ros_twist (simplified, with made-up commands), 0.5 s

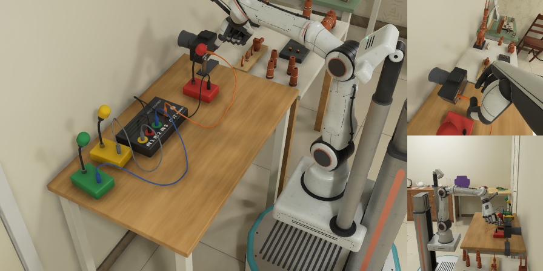R 609 -210 184, 43 16 -89, 0 -98 -18, 15, tips 24 41 154, 24 93 157, 9 62 105, -14 57 94, -30 56 84. Base. Camera -146 1281 1266, 35 -64 -69, -88 -48 0

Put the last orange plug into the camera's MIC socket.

twist: {linear: {x: -0.085, y: -0.013, z: 0.196}, angular: {x: -0.01, y: 0.00, z: 0.00}}
gripper: {position: 0.036}
thumb: {thumb_x: -0.008, thumb_y: -0.019, thumb_z: 0.021}
index: {index_x: -0.004, index_y: 0.019, index_z: 0.021}
middle: {middle_x: 0.000, middle_y: 0.000, middle_z: 0.000}
ring: {ring_x: 0.000, ring_y: 0.000, ring_z: 0.000}
little: {little_x: 0.000, little_y: 0.000, little_z: 0.000}
cmd_vel: {linear: {x: 0.000, y: 0.000}, angular: {z: 0.000}}
